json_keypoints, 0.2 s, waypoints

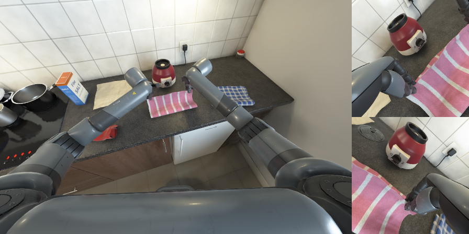R 695 -102 985, -10 -2 -100, 96 24 -10, 0, tips 16 41 124, 24 52 125, 6 50 126, -13 48 120. L 638 134 989, -8 -1 -100, -100 0 8, 0, tips 16 -40 124, 24 -52 125, 6 -50 125, -13 -48 121. Base. Head -2 55. Camera 124 -2 1510, 57 -2 -82, -3 -100 0
{"right": {"points": [706.6, -99.3, 1104.4, 685.3, -104.5, 986.0, 704.6, -99.7, 984.0], "thumb": [16.1, 41.3, 124.4], "index": [23.9, 52.1, 125.4], "middle": [5.6, 50.3, 125.5], "ring": [-12.6, 47.6, 120.5]}, "left": {"points": [648.0, 135.6, 1108.2, 628.3, 134.4, 989.4, 648.2, 134.4, 987.8], "thumb": [16.3, -40.3, 124.1], "index": [23.9, -52.1, 125.4], "middle": [5.6, -50.3, 125.3], "ring": [-12.6, -47.6, 121.2]}, "base": [0.0, 0.0, 0.000], "head": [-0.033, 0.961]}

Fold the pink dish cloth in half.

{"right": {"points": [705.5, -99.8, 1105.0, 684.5, -105.0, 986.5, 704.3, -100.0, 984.5], "thumb": [19.4, 63.1, 115.9], "index": [22.9, 37.7, 119.6], "middle": [5.6, 42.1, 121.2], "ring": [-12.1, 47.6, 120.5]}, "left": {"points": [647.3, 136.4, 1107.8, 627.9, 135.3, 989.0, 647.8, 135.4, 987.4], "thumb": [19.6, -61.7, 115.7], "index": [22.9, -37.5, 119.5], "middle": [5.6, -43.4, 121.7], "ring": [-13.1, -48.2, 121.1]}}
